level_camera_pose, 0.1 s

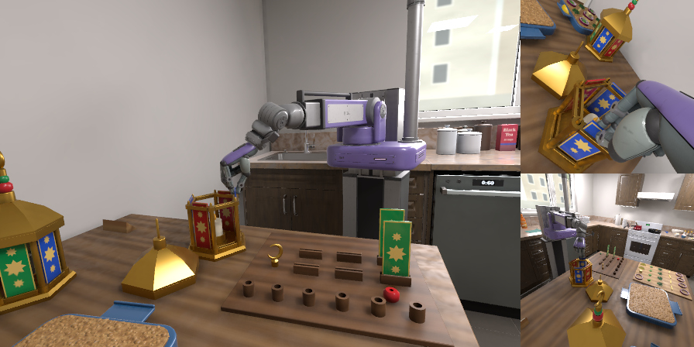R -81 185 761, -5 100 -1, -99 -5 -15, 0, tips 15 42 121, 23 55 121, 6 54 123, -8 28 64, -17 31 56. Base. Camera 1200, -1 19 98, 100 6 0
R480546440495600499401495485000t500500500i500500500m500500500r500500500l500500500 B500500500

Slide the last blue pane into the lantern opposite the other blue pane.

R480548440t508546462i494474486m497471480r500500499l501500501
